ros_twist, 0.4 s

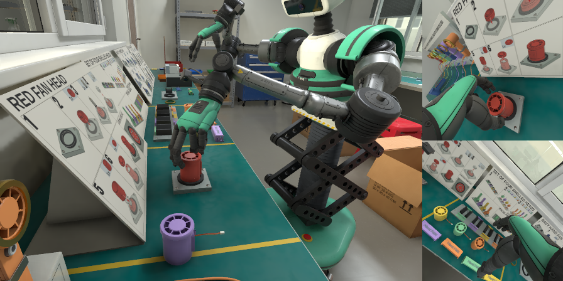R 481 -169 256, 0 0 -100, 100 0 0, 96, tips 15 -12 123, 21 106 124, 4 106 125, -13 107 122, -28 104 102. L 656 278 77, 1 1 -100, -80 -60 -1, 65, tips 15 -6 124, 24 -86 126, 6 -85 125, -10 -41 60, -22 -40 55. Camera 772 768 340, -29 -87 -40, -95 31 3

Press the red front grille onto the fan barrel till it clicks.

right_twist: {linear: {x: 0.000, y: 0.000, z: 0.000}, angular: {x: 0.00, y: 0.00, z: 0.00}}
right_gripper: {position: 0.096}
right_thumb: {thumb_x: 0.000, thumb_y: 0.000, thumb_z: 0.000}
right_index: {index_x: 0.000, index_y: 0.000, index_z: 0.000}
right_middle: {middle_x: 0.000, middle_y: 0.000, middle_z: 0.000}
right_ring: {ring_x: 0.000, ring_y: 0.000, ring_z: 0.000}
right_little: {little_x: 0.000, little_y: 0.000, little_z: 0.000}
left_twist: {linear: {x: -0.014, y: 0.006, z: 0.081}, angular: {x: 0.00, y: 0.00, z: -0.08}}
left_gripper: {position: 0.063}
left_thumb: {thumb_x: -0.001, thumb_y: -0.002, thumb_z: 0.000}
left_index: {index_x: 0.000, index_y: 0.000, index_z: 0.000}
left_middle: {middle_x: 0.000, middle_y: 0.000, middle_z: 0.000}
left_ring: {ring_x: 0.000, ring_y: 0.000, ring_z: 0.010}
left_little: {little_x: -0.001, little_y: 0.001, little_z: 0.003}
